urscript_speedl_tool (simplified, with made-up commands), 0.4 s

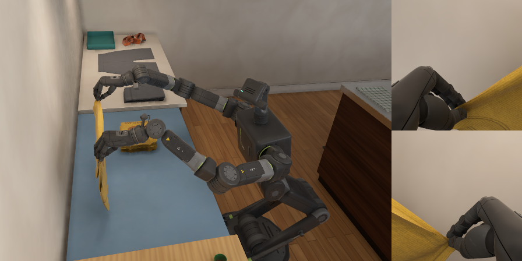R -401 756 1383, -55 82 -14, -80 -57 -20, 0, tips 14 41 125, 22 49 125, 7 54 128, -12 47 122, -28 49 109. L -295 756 964, -55 82 -14, 80 57 20, 0, tips 15 -37 125, 21 -52 126, 4 -53 127, -12 -47 122, -27 -49 109. Base. Camera 1153, 3 55 84, 100 -6 0

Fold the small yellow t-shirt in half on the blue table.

right: speedl(in_tool([0.000, 0.002, -0.001, 0.00, 0.00, 0.00]), a=5)
right: rq_move(255)
right: set_thumb([0.000, 0.000, 0.000])
right: set_index([0.000, 0.000, 0.000])
right: set_middle([0.000, 0.000, 0.000])
right: set_ring([0.000, 0.000, 0.000])
right: set_little([0.000, 0.000, 0.000])
left: speedl(in_tool([0.000, -0.001, 0.000, 0.01, 0.00, 0.00]), a=5)
left: rq_move(255)
left: set_thumb([0.000, 0.000, 0.000])
left: set_index([0.000, 0.000, 0.000])
left: set_middle([0.000, 0.000, 0.000])
left: set_ring([0.000, 0.000, 0.000])
left: set_little([0.000, 0.000, 0.000])
set_base([0.000, 0.000, 0.000])
